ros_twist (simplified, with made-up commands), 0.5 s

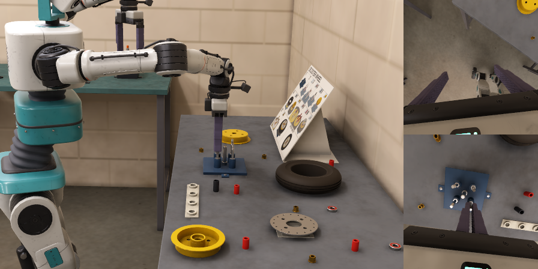R 543 -195 930, 0 0 -100, -35 -94 -1, 6. L 387 335 1153, 0 0 -100, 32 -95 0, 128. Base. Camera -102 -1702 1486, 35 89 -30, 93 -36 2

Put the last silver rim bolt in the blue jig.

right_twist: {linear: {x: 0.001, y: 0.000, z: -0.001}, angular: {x: 0.00, y: -0.01, z: 0.00}}
right_gripper: {position: 0.024}
left_twist: {linear: {x: 0.000, y: 0.000, z: 0.000}, angular: {x: 0.00, y: 0.00, z: 0.00}}
left_gripper: {position: 0.128}
cmd_vel: {linear: {x: 0.000, y: 0.000}, angular: {z: 0.000}}
